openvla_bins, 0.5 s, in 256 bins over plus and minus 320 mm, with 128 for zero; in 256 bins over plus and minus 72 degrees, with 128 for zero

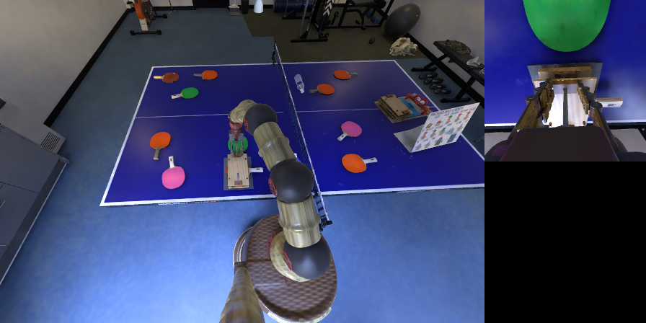R -35 -58 1117, 1 72 69, 100 -4 3, 49. Base. Head -3 60. Camera 1038, 0 -49 -87

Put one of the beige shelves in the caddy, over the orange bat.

128 131 134 128 128 128 77 128 128 128 128 128
